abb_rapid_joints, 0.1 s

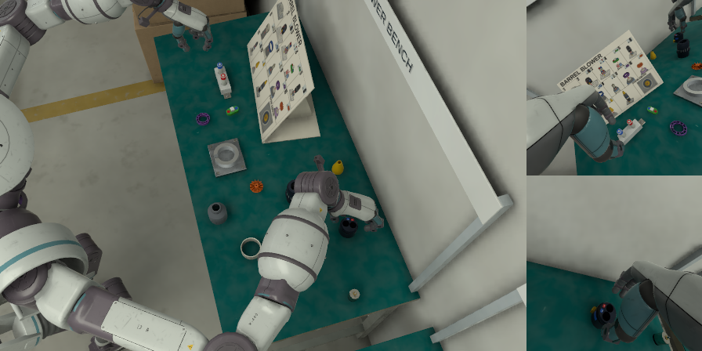R joints -48 115 84 95 56 -82 80, 825 -514 78, 0 -1 -100, 68 -73 0, 70, tips 22 13 153, 30 103 155, 6 103 155. L joints 119 51 -65 99 83 -74 10, 810 197 195, 0 0 -100, -80 60 0, 23, tips 21 -28 153, 22 -88 155, 9 -54 93. Torso joints 280. Base. Camera 330 -762 1340, 28 36 -89, 78 -63 -2
T_ROB_R: MoveAbsJ [-48.3,114.7,84.1,95.4,55.6,-81.6,79.7], vmax, fine, tool0;
T_ROB_R: g_MoveTo 69.7;
T_ROB_R: Set_thumb [21.5,13.0,153.2];
T_ROB_R: Set_index [29.8,103.2,155.0];
T_ROB_R: Set_middle [5.9,103.1,154.5];
T_ROB_L: MoveAbsJ [119.5,51.0,-65.0,99.4,82.7,-74.0,10.1], vmax, fine, tool0;
T_ROB_L: g_MoveTo 23.0;
T_ROB_L: Set_thumb [21.5,-27.8,153.1];
T_ROB_L: Set_index [22.4,-87.9,154.5];
T_ROB_L: Set_middle [8.6,-54.3,92.8];
Set_torso [280.4];
Set_base [0.0,0.0,0.0];

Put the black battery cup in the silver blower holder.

T_ROB_R: MoveAbsJ [-48.9,115.2,81.2,95.2,54.8,-79.0,82.0], vmax, fine, tool0;
T_ROB_R: g_MoveTo 61.5;
T_ROB_R: Set_thumb [21.5,18.1,153.2];
T_ROB_R: Set_index [29.8,99.2,155.0];
T_ROB_R: Set_middle [5.9,98.1,154.5];
T_ROB_L: MoveAbsJ [118.9,51.1,-65.3,99.5,82.4,-73.6,10.1], vmax, fine, tool0;
T_ROB_L: g_MoveTo 23.2;
T_ROB_L: Set_thumb [21.4,-27.7,153.3];
T_ROB_L: Set_index [22.3,-88.2,154.6];
T_ROB_L: Set_middle [8.6,-54.3,92.7];
Set_torso [286.6];
Set_base [0.0,-0.1,0.0];
